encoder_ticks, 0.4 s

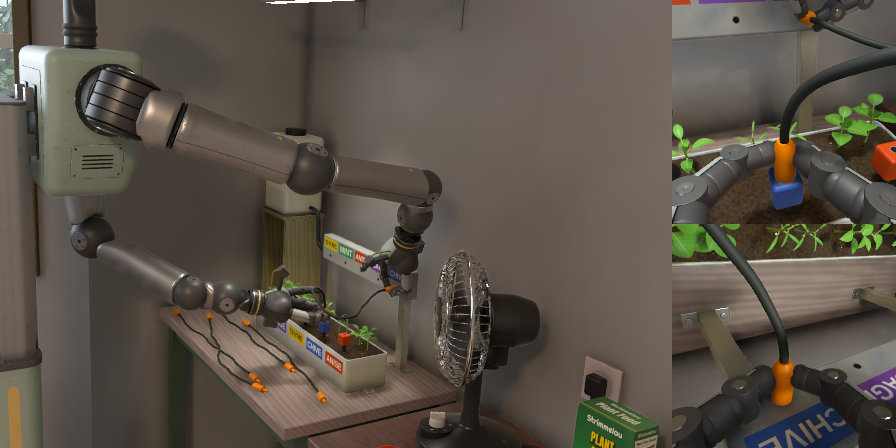R joints 68 21 -59 30 -73 1 -6, 705 -179 208, 14 50 -85, -12 86 49, 7, tips 0 -14 143, 23 79 145, 0 11 144, -23 84 143. L joints 3 -5 -53 72 38 -1 92, 564 -109 140, 95 -25 -19, -27 -96 -10, 7, tips 0 14 144, 23 -78 145, 0 -11 144, -23 -78 145. Torso joints 917. Base. Camera -317 -1597 751, 51 83 -22, 86 -51 5
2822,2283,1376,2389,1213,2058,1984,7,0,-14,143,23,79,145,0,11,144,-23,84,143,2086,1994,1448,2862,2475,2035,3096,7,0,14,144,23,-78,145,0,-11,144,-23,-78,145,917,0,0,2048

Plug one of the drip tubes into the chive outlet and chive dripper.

2815,2292,1385,2410,1218,2052,1991,0,0,14,127,23,79,145,0,-27,118,-23,89,140,2084,1994,1449,2863,2473,2027,3092,0,0,-14,128,23,-78,145,0,27,118,-23,-78,145,917,0,0,2048
